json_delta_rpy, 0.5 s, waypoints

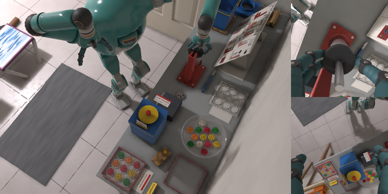R 336 -283 448, 0 0 -100, 0 100 0, 126, tips 0 -75 146, 12 74 147, -12 74 147. L 473 244 193, 0 0 -100, 64 77 1, 53, tips 0 36 146, 12 -35 147, -12 -34 147. Base. Camera 1050 -473 1440, -37 23 -90, 57 82 -2

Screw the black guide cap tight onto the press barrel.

{"right": {"position": {"x": 0.0, "y": 0.0, "z": -0.2}}, "left": {"position": {"x": -0.7, "y": -0.1, "z": -0.7}, "rotation": {"roll": 0.2, "pitch": 0.0, "yaw": -66.2}, "grip": 0.29, "thumb": {"thumb_x": 0.0, "thumb_y": -12.0, "thumb_z": -3.0}, "index": {"index_x": 0.0, "index_y": 9.0, "index_z": -2.0}, "middle": {"middle_x": 0.0, "middle_y": 9.3, "middle_z": -1.2}}}
